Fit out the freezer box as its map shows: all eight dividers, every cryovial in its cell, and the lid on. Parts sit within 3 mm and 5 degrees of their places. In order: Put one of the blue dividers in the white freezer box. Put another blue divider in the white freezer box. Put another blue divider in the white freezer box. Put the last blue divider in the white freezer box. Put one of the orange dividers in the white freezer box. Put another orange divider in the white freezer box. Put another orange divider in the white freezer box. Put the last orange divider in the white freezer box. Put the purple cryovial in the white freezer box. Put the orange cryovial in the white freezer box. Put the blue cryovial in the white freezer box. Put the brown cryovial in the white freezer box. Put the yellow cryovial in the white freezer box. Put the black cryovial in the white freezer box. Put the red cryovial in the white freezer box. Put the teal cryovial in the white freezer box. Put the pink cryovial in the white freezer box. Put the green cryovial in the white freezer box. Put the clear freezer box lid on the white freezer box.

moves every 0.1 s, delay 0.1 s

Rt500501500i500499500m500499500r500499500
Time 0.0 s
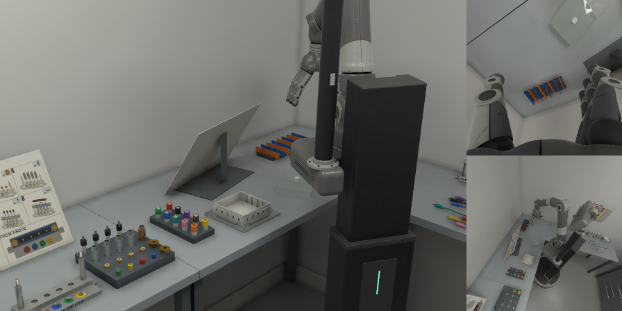C522 R575671823500600500404500471152t500408676i530590678m500590678r470590678e587555736

R498503503500499500500t500509500i500491500m500491500r500491500
R496508509500497501500t500512500i500488500m500488500r500488500
R492517518500495501500t500511499i500489499m500489499r500489499
R489525527499493501500t500508499i500490499m500490499r500490499
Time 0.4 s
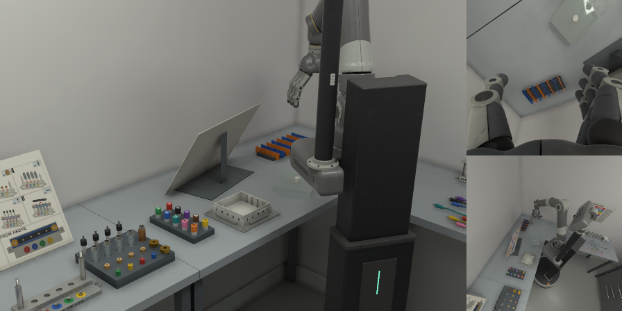C522 R574673826499600500405499468139t500417677i530580679m500580679r470580679e587556739

R485530532499491502500t500507500i500489500m500489500r500489500
R484533534500490503500t500506500i500488500m500488500r500488500
R484533535500489503500t500507500i500488500m500488500r500488500
R484533535500489502500t500507499i500488500m500488500r500488500
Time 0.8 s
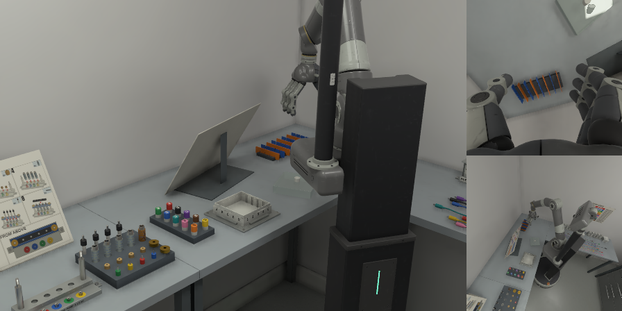C522 R568687840497600498411496455118t500425676i530566678m500566678r470566678e584565756

R484533535500490502500t500508499i500488500m500488500r500488500
R484533535500490502500t500509499i500488500m500488500r500488500
R484533536500490503500t500510500i500488500m500488500r500488500
R484533536499490503500t500510500i500488500m500488500r500488500
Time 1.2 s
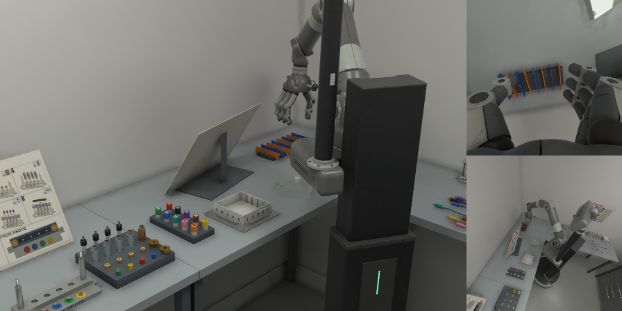C522 R560702856495600495419493442094t500434676i530552678m500552678r470552678e582579775

R484533535499490502500t500511500i500488500m500488500r500488500
R484534533500490502500t500511500i500488500m500488500r500488500
R487534527501492502500t500511500i500488500m500488500r500488500
R491534520501494501500t500512500i500488500m500488500r500488500
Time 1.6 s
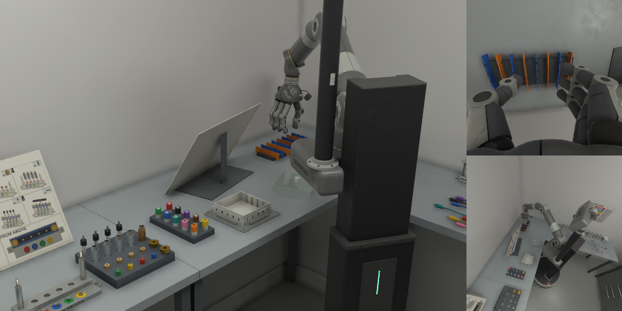C522 R553717870492599491429488430068t500446676i530538678m500538678r470538678e580600790

R495529512501496501500t500512500i500488500m500488500r500488500
R497522505t500512500i500488500m500488500r500488500
R500512502t500512500i500488500m500488500r500488500
R500504501t500512500i500495500m500495500r500495500
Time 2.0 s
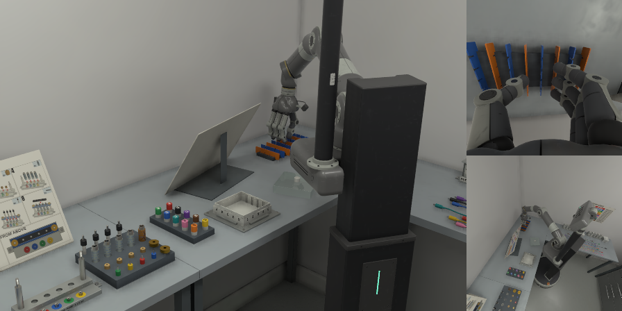C522 R551729875492599491433488427041t500459676i530523678m500523678r470523678e579614796

R500501500500500500500t500512500i500495500m500495500r500495500
Rt500512500i500496500m500496500r500496500
Rt500512500i500495500m500495500r500495500
Rt500512500i500497500m500497500r500497500
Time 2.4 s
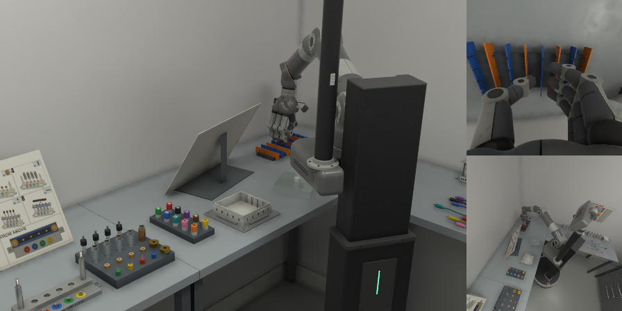C522 R551729875492599491433488427021t500473676i530517678m500517678r470517678e578615797

Rt500503499i500497499m500497499r500497499
Rt500510496i500493498m500493498r500493498
Rt500502499i500499499m500499499r500499499
Rt500509498i500496499m500496499r500496499
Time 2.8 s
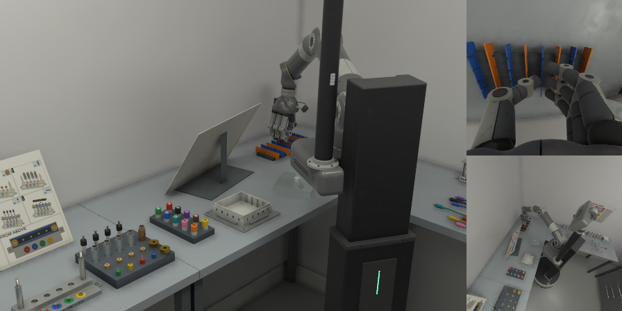C522 R551729875492599491433488427006t500482674i530512677m500512677r470512677e579614797

Rt500499502i500503501m500503501r500503501
Rt500501500i500500501m500500501r500500501
Rt500498502i500503501m500503501r500503501
hold
Ri500502500m500502500r500502500
hold
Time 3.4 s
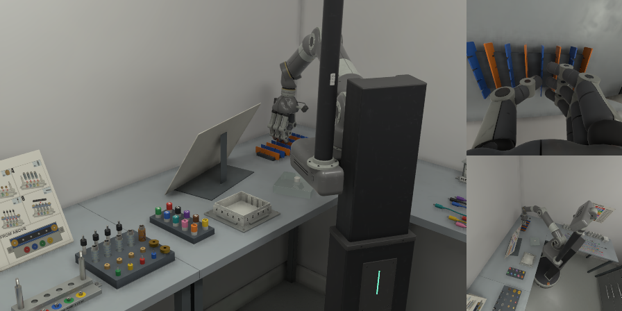C522 R551729875492599491433488427007t500483676i530514678m500514678r470514678e579614797

hold
R501504500
R501511501500499500500
R501516501
R501515501
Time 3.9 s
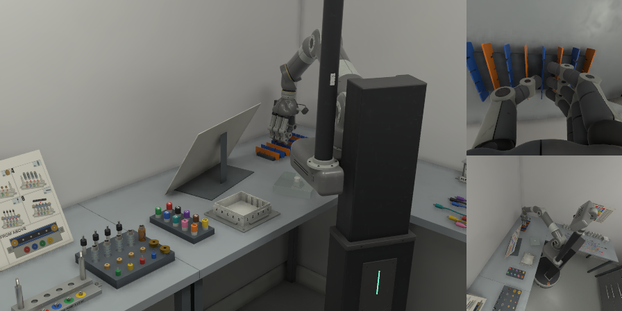C522 R552733875492599491433488426008t500483676i530514678m500514678r470514678e579616797

R501510500
R500504500
hold
Rt500501500
Rt500505500i500496500m500496500r500496500
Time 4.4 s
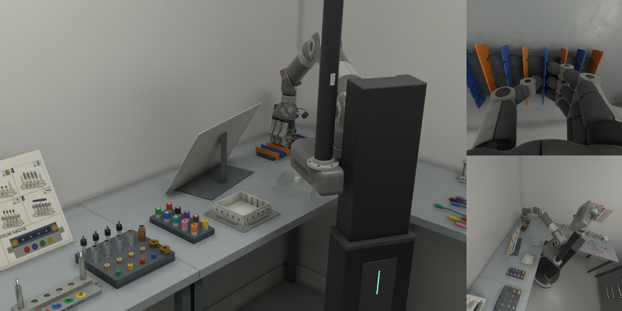C522 R552736875492599491433488426007t500484676i530514678m500514678r470514678e579619798

hold
Rt500505500i500495500m500495500r500495500
Rt500505500i500495500m500495500r500495500
Rt500503498i500499499m500499499r500499499
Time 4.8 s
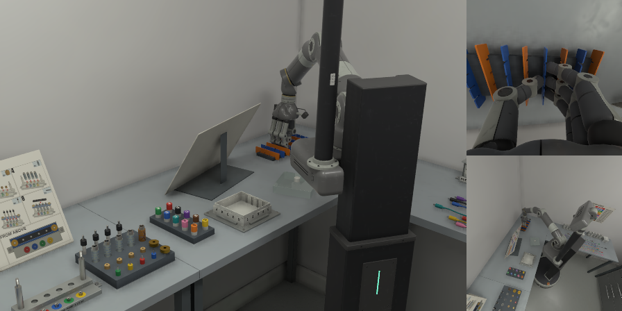C522 R552736875492599491433488426000t500487676i530511678m500511678r470511678e579619798

Rt500509495i500496498m500496498r500496498
Rt500515492i500493496m500493496r500493496
Rt500516492i500492497m500492497r500492497
Ri500492497m500492497
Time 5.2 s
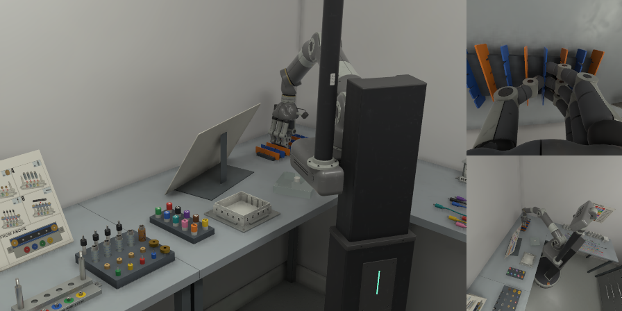C522 R552736875492599491433488426000t500489675i530510678m500510678r470510678e579619798

hold
hold
R500491500
R500480500
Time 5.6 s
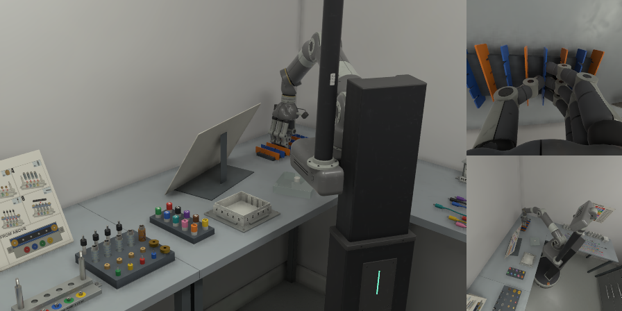C522 R552736875492599491433488426000t500489675i530510677m500510677r470510678e579619798

R500469498
R500465493500502500500e498472489
R498472478500506500500
R495482462500511500500
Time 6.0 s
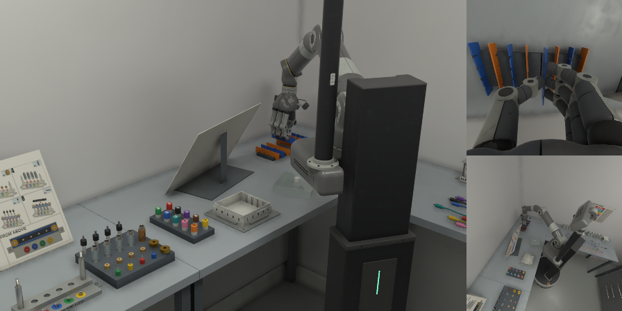C522 R552724874492599492432488427000t500489675i530510677m500510677r470510678e579610795

R494491452500514500500
R494497447499516499500
R494500446499516499500
R493500447499516500500
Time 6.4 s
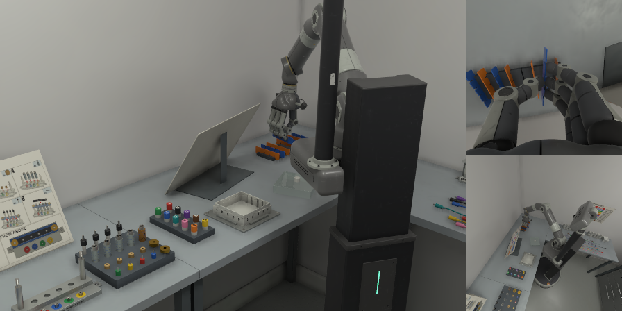C522 R549720854491599494419489443000t500489675i530510677m500510677r470510678e578590783

R492500446499516500500
R491500446499516500500
R488500447499516500500e488478472
R487500448499515500500
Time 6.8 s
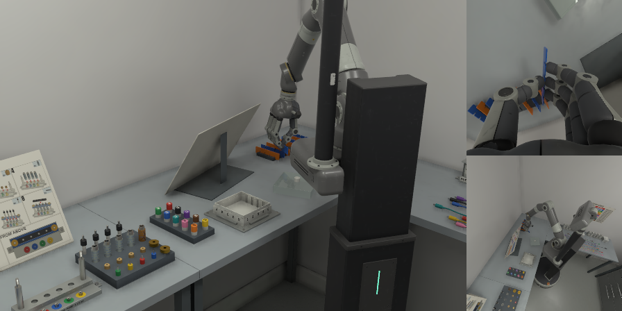C522 R546720830489599497407489465000t500489675i530510677m500510677r470510678e575577771

R485500449499515499500
R484500449499516499500
R482500449500516500500
R481500450500516500500
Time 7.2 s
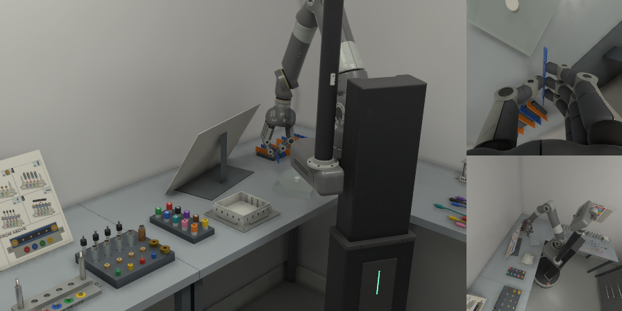C522 R539720807489599499401489489000t500489675i530510677m500510677r470510678e569569758

R481500450499516500500
R481500451499515500500
R480500450499515500500
R479500450499516500500
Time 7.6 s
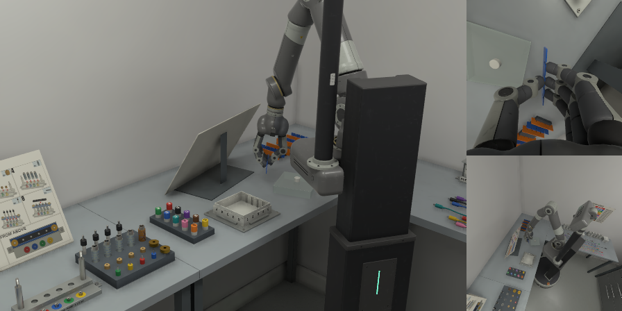C522 R530720785489599502402489513000t500489675i530510677m500510677r470510678e563564745

R479500450499516499500
R480500451499516499500e487495469
R479499451500516500500e491496472
R479499451500516500500e490497471
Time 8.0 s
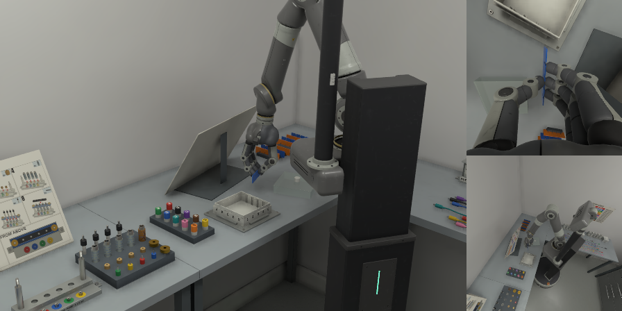C522 R521720763491600504408490537000t500489675i530510677m500510677r470510678e556561731

R478500451499516500500e489499470
R478501451499516500500e489500470
R481502456500514500500e488502471
R485504463500512500500e488503474
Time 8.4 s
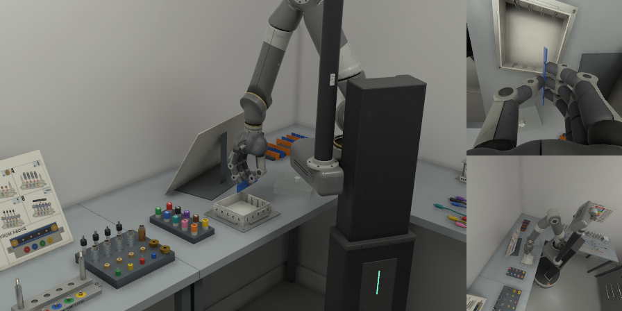C522 R511720741492600506420490559000t500489675i530510677m500510677r470510678e551560717

R490506476499508500500e489504484
R494506488499504501500e491504493
R498505496500502501500e495503499
R500503499e497502502
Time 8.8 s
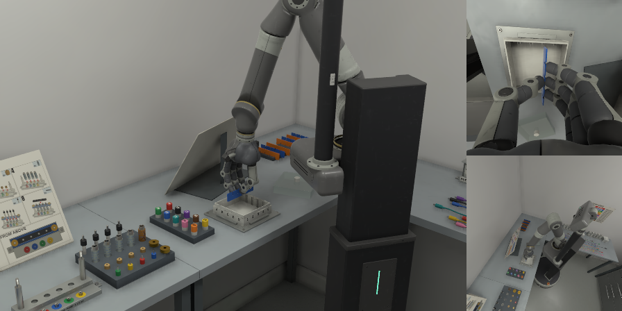C522 R506722729493600507428490568000t500489675i530510677m500510677r470510678e546562709

Re499501502
hold
hold
R500504500
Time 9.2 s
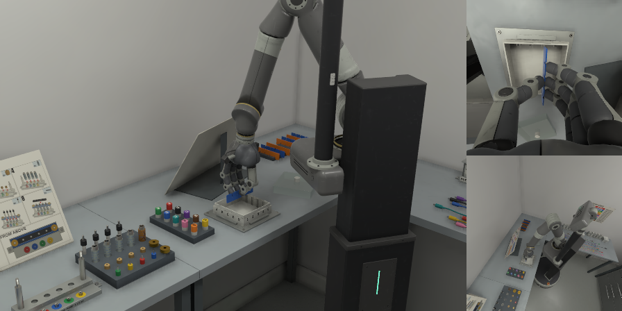C522 R506723729493599507428490569000t500489675i530510677m500510677r470510678e545563709

R500508499
R499507499500499500500
R499504500
R500502500
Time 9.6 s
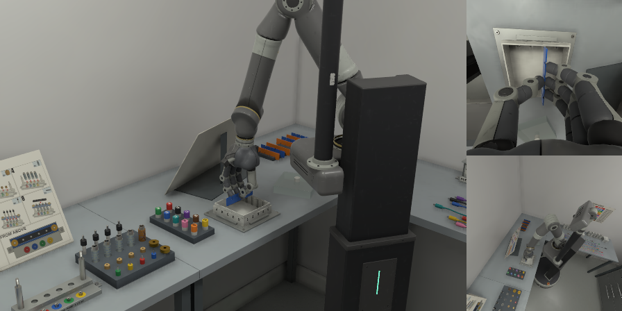C522 R505726729493599507428490568000t500489675i530510677m500510677r470510678e543564709

hold
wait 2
R501501500
R501503500
R501505500
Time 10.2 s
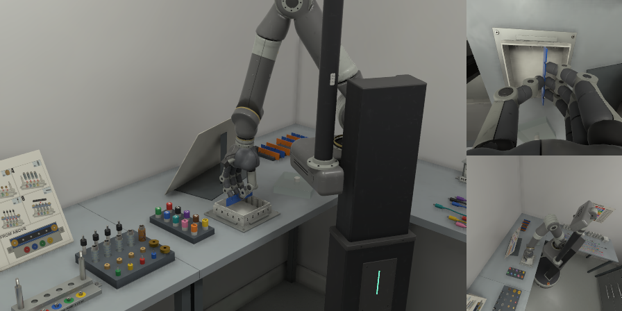C522 R506726729493599507428490568000t500489675i530510677m500510677r470510678e542565710

R500506500t500514494r500492497
R500506500
R500505500
R501505500
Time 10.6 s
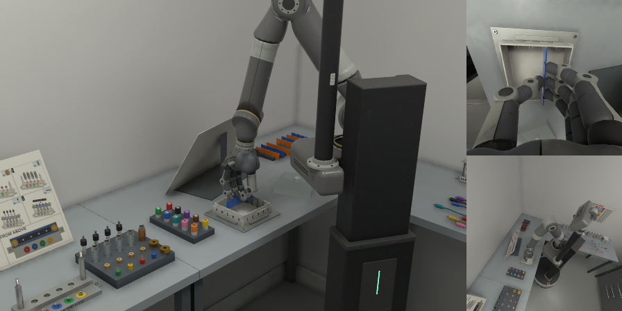C522 R506729729493599507428490568000t500489675i530510677m500510677r470510678e540566711

R501505500
R500506500
R500506500
R500505500
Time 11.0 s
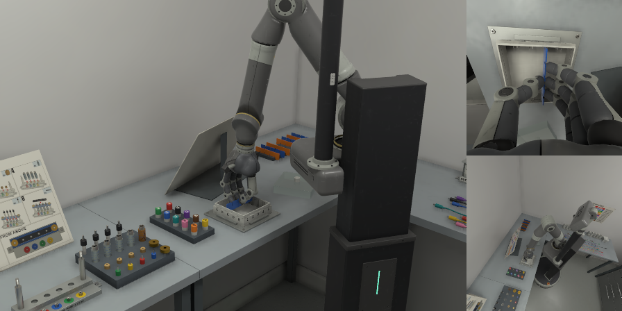C522 R506731729493599507428490568000t500489675i530510678m500510678r470510678e537568711

R500505500
R500505500
R500505501
R500505500
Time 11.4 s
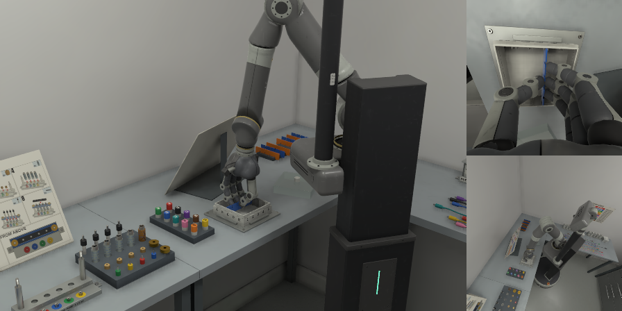C522 R506734729493599507428490568000t500489675i530510678m500510678r470510678e535570712

R500503500
hold
hold
R500499500t500511495i500494497m500494497r500494497
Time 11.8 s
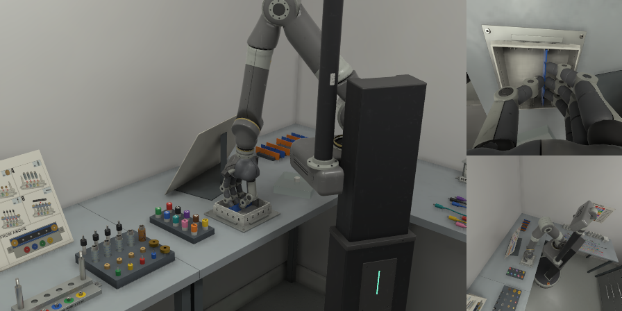C522 R506735729493599507428490568000t500489675i530510678m500510678r470510678e534571713

R500498500t500504498i500498499m500498499r500498499
R500498500t500499500i500501500m500501500r500501500
Rt500498500i500502500m500502500r500502500
R500499500t500497500i500503500m500503500r500503500
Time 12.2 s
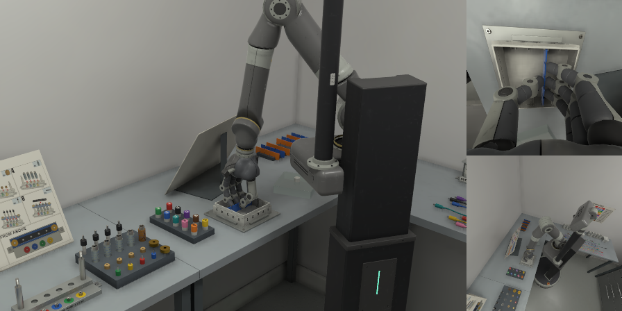C522 R506734729493599507428490568000t500488676i530511678m500511678r470511678e534570713

hold
hold
R501498500t500498500r500501500
R501491500i500501500m500501500r500501500
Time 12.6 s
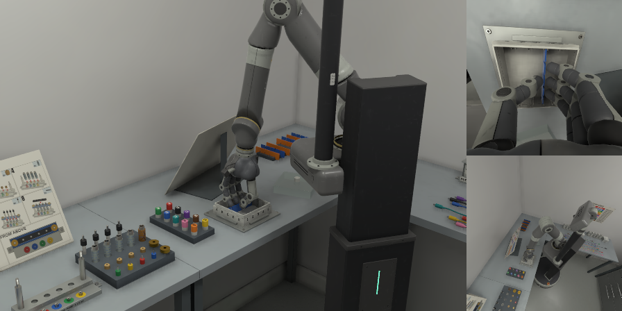C522 R506734729493599507428490568005t500485676i530513678m500513678r470513678e534570713

R501483501
R504474507501501500500t500499500
R508470516501504500500r500501500
R515480529500508500500
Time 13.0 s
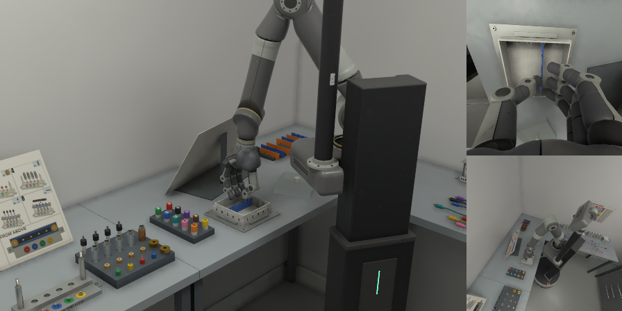C522 R507725731492599508429489569007t500484676i530514678m500514678r470514678e541565710

R521493541500511499500
R523499546500512499500
R523500545500512500500
R524500545500513500500
